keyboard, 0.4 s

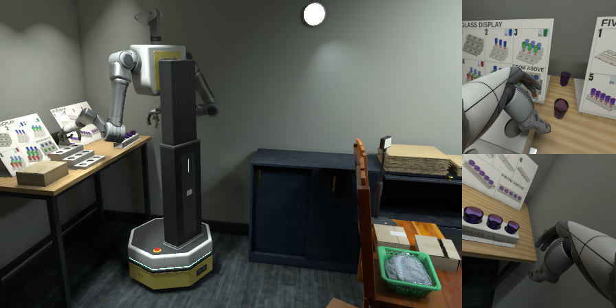R -581 555 2659, -17 98 12, -78 -21 58, 53, tips 13 16 134, 26 85 135, 7 85 135, -11 44 71. L -995 550 2205, -21 84 50, 94 4 34, 79, tips 11 -3 134, 26 -99 136, 7 -98 136, -11 -43 72. Base. Camera 665, 0 28 96, 100 -1 0

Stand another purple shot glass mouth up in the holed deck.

L> a12 f15 w20 x12 thumb 1 -7 0 index 0 8 0 middle 0 8 0
